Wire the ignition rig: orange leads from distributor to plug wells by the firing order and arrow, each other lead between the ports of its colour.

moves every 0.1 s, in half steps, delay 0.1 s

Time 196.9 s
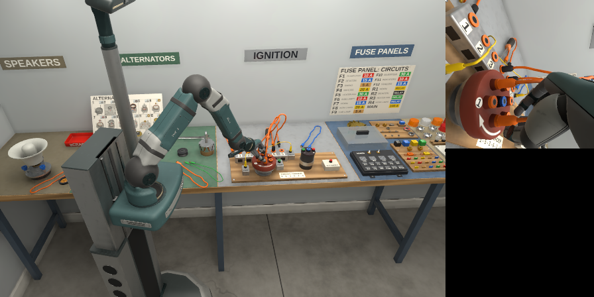C535 R548722546558581493528487595012t516527624i515566625m506543570e477605491

Rt500501500m500500502
R497498501m500500502
R488486501500498500500m500500502
R479474501i500499500m500500502
R472466502500496500500m500501502
R467462504500494500500
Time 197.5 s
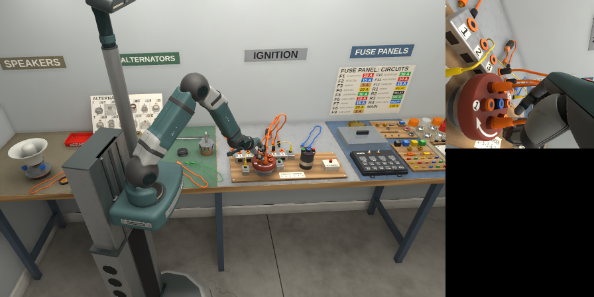C535 R546719546558581494527487595012t516527624i515567625m506543573e475603490

R445468513500492500500
R422474523502486501500
R406474530500482500500
R398472537500480500500
R394472540500478500500
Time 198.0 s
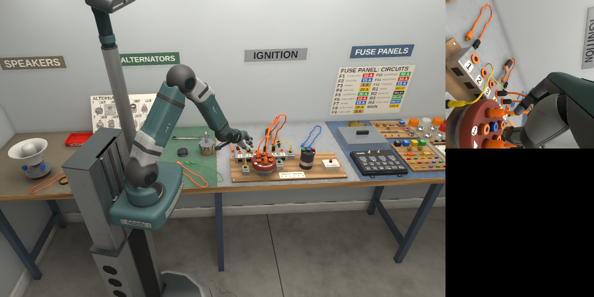C535 R529710551559581500517487598013t516527624i515566625m506544574e464594488

R394474540499478502500
R393474542499476502500
R393474542500476500500
R397474539500476500500
R407476535499478502500
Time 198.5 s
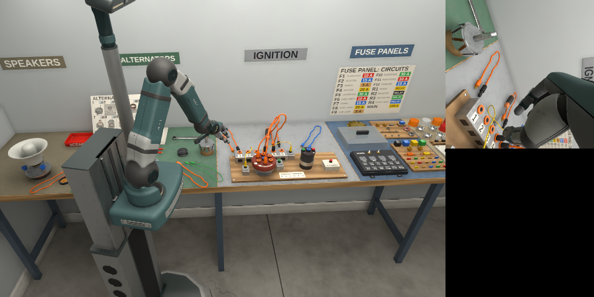C535 R501702561557581513496487599013t516527624i515566625m506544574e449587485

R443488521
R478496509
hold
hold
hold
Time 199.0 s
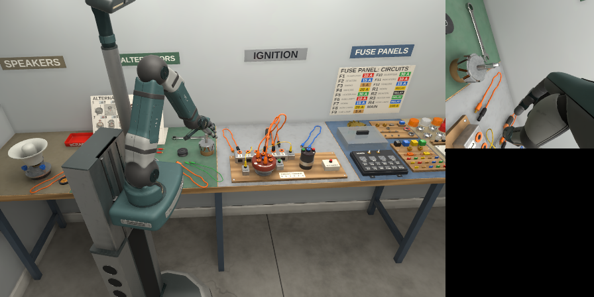C535 R488699566555581518486488598013t516527624i515566625m506544574e444585483

hold
B498500502
B492500505
B482500510
B473500514
